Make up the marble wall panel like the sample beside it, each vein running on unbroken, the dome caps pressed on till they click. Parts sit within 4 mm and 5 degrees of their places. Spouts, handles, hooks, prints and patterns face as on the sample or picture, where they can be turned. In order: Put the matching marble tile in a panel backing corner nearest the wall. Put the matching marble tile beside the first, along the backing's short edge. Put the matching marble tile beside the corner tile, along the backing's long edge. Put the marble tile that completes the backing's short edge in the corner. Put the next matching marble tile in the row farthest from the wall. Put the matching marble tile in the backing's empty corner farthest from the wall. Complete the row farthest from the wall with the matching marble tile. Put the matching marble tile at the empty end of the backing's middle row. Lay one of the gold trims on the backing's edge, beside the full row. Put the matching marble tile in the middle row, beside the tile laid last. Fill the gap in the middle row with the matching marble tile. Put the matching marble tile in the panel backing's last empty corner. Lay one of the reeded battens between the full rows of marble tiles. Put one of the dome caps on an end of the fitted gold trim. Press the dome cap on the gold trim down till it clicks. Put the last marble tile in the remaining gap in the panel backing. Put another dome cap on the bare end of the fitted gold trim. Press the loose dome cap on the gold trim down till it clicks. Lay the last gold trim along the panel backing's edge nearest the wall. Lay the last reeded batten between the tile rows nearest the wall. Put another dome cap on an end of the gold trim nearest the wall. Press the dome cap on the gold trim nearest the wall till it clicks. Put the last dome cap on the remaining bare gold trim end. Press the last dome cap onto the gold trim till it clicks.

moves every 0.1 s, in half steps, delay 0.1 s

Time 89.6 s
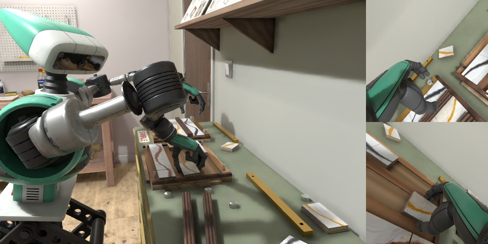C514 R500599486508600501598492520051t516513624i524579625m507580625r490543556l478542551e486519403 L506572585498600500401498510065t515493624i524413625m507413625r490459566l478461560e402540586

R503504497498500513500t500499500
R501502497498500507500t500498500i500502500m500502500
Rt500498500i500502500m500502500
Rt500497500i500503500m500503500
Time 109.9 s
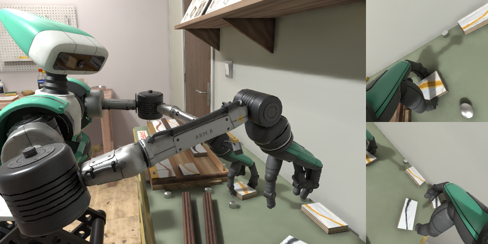C514 R548571385499600500587501549065t515507624i524587625m506587625r490541566l479539560e452541341 L540605458499600500410499456055t515487624i524417626m506418625r490460566l478461559e468549516

Lt500495500i500502500m500502500
L498496501t501486499i499505500m500505499r500500497l501499498
L498478501t501477496i499508499m500509498
L499454503t501480497r500500497l501499497
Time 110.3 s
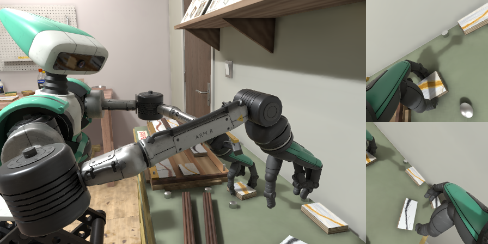C514 R548571385499600500587501549065t515507624i524587625m506587625r490541566l479539560e452541341 L540604458499600500410499456051t515485625i524419626m506419625r490460565l479461558e467550516

L489430512500502500500i500510499m500511498r500500497
L477420526500504500500t501486498i500508499m500509498r500500497l501500498
L455434550501508497500t500488498i500507499m500508498r500500497l500500498
L438458570501510497500t500490499i499505500m500506499r500500497l500500498
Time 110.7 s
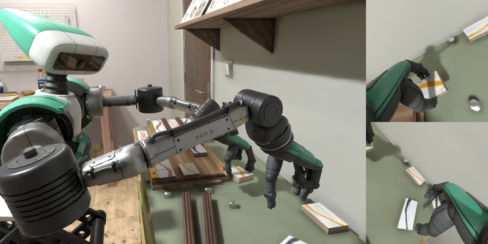C514 R548571385499600500587501549065t515507624i524587625m506587625r490541566l479539560e452541341 L537590462500600500409500458050t515485625i524419626m506420625r490460561l479460556e467545521

L426482584501512497500t500491499l500500498
L422494587501514497500t500492499i499503500m500505500r500499497l500499498
L420500588501514497500m500505499l500499498
L421500590502514499500e435502608
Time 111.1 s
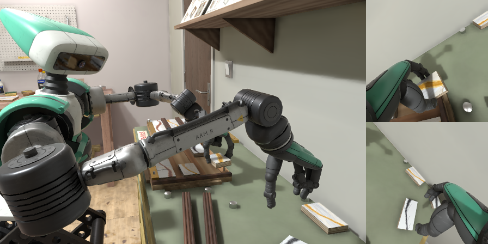C514 R548571385499600500587501549065t515507624i524587625m506587625r490541566l479539560e452541341 L522587479503600500406503466051t515486625i523419626m506420626r490459558l479460553e461544544

L419502590502514499500t500491499r499499499l500499499e423500604
L419502588501514497500e413502598
L422504585501512497500t501490499i500504499r500499499l500499499e407506590
L430510578502510499500t501489499r500499499e405508578
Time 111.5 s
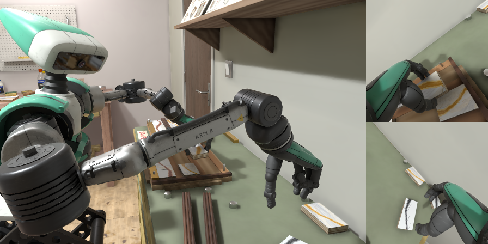C514 R548571385499600500587501549065t515507624i524587625m506587625r490541566l479539560e452541341 L505587497506600501403506475051t515486624i523420626m506420625r490458557l478459552e446544566

L449520558500508500500
L467530535i500504500
L486522515t500490499
hold
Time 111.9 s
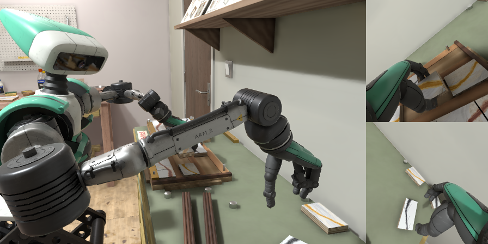C514 R547571385499600500587501549065t515507624i524587625m506587625r490541566l479539560e452541341 L496591507507600501402507480051t515485625i524419625m506420625r490458556l478458551e430547578

hold
hold
L496510501503502501500
L494520502504502501500
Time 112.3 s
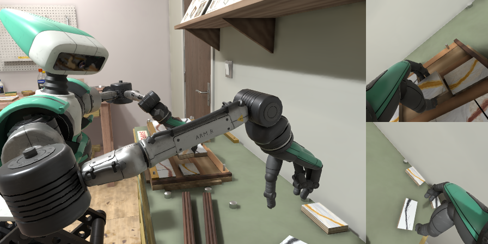C514 R548571385499600500587501549065t515507624i524587625m506587625r490541566l479539560e452541341 L496591507507600501402507480051t515485624i524419625m506420625r490458556l478458551e429547578

L496528501
L500528500502500499500
L499526498
L499520498
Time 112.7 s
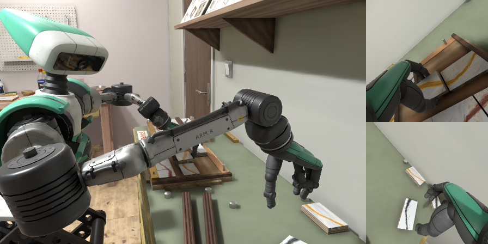C514 R548571385499600500587501549065t515507624i524587625m506587625r490541566l479539560e452541341 L495597508506600503402507481051t515485624i524419625m506420625r490458556l478458551e429549578

L496510495
L495506491499500504500t500493499i500503500m500504499
L498504494499500509500t500498500i500501500m500501500
L501506497498500513500t500501500i500499500m500499500
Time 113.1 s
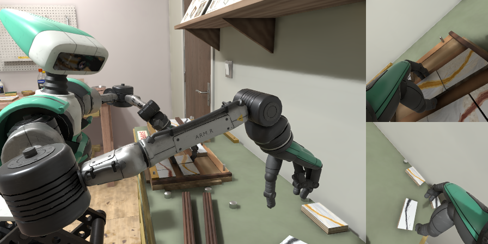C514 R548571385499600500587501549065t515507624i524587625m506587625r490541566l479539560e452541341 L495599507504600503402505481051t515485624i524419625m506419625r490458556l478458551e430550577

Lt501502500i500499500
L499504498499500504500t501503500i500499500m500499500
Lt501504500i500498500m500498500
Lt500505500i500496500m500496500
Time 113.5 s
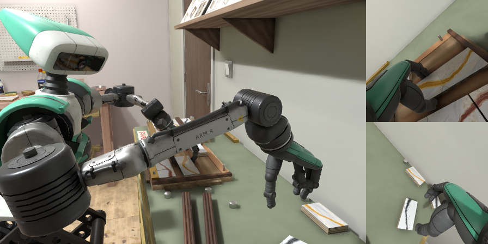C514 R548571385499600500587501549065t515507624i524587625m506587625r490541566l479539560e452541341 L495600506499600502402499481055t515487624i524417625m506417625r490458556l478458551e431550577

Lt500503500i500496500
L500502500i500496500m500497500
R503500503500502500500t500498500i500502500m500502500 L501498502i500496500m500498500
R515506514498504501500 L501480502m500498500
R528514529498506501500 L502458506t500501500i500499500m500501500r500500501l500500501e494476506
